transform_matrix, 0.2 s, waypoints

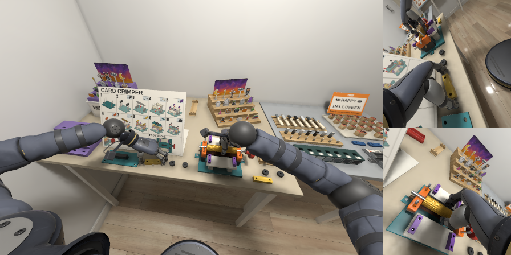R 510 -26 77, 0 0 -100, 99 11 0, 24, tips 15 27 125, 24 66 126, 6 66 126, -10 40 66, -21 39 60. L 408 274 14, 0 0 -100, -28 96 0, 87, tips 15 4 124, 24 -97 125, 6 -100 125, -10 -40 62, -22 -39 56. Base. Camera 131 21 522, 72 18 -67, 25 -97 0
right matrix: -0.108 0.994 0.000 0.510 0.994 0.108 -0.002 -0.026 -0.001 0.000 -1.000 0.077; gripper: 0.024; thumb: 0.015 0.027 0.125; index: 0.024 0.066 0.126; middle: 0.006 0.066 0.126; ring: -0.010 0.040 0.066; little: -0.021 0.039 0.060
left matrix: -0.961 -0.278 -0.003 0.408 -0.278 0.961 -0.002 0.274 0.004 -0.001 -1.000 0.014; gripper: 0.087; thumb: 0.015 0.004 0.124; index: 0.024 -0.097 0.125; middle: 0.006 -0.100 0.125; ring: -0.010 -0.040 0.062; little: -0.022 -0.039 0.056
base: 0.000 0.000 0.000

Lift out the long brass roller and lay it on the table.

right matrix: -0.108 0.994 -0.001 0.510 0.994 0.108 -0.002 -0.026 -0.002 -0.001 -1.000 0.077; gripper: 0.007; thumb: 0.017 0.049 0.117; index: 0.022 0.056 0.122; middle: 0.006 0.056 0.121; ring: -0.010 0.040 0.063; little: -0.021 0.039 0.057
left matrix: -0.961 -0.278 -0.004 0.408 -0.278 0.961 -0.001 0.274 0.004 0.000 -1.000 0.014; gripper: 0.088; thumb: 0.015 0.003 0.124; middle: 0.006 -0.101 0.125; ring: -0.010 -0.040 0.064; little: -0.022 -0.040 0.057
